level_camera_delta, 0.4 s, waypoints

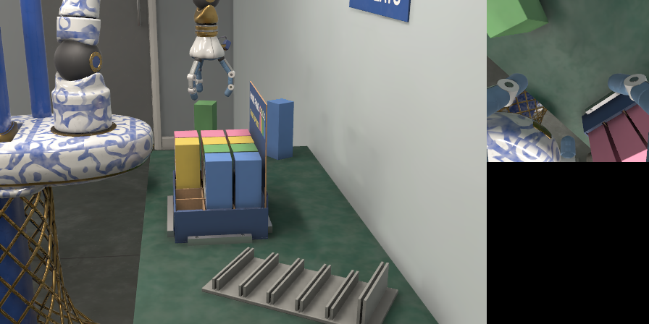R -97 337 1667, -1 100 0, 44 1 -90, 93, tips 0 -54 147, 47 27 146, -47 28 147. Base. Camera 569, 0 31 95, 100 0 0

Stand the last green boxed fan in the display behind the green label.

R493507572501442499501t500500500i500500500m500500500 B500500500
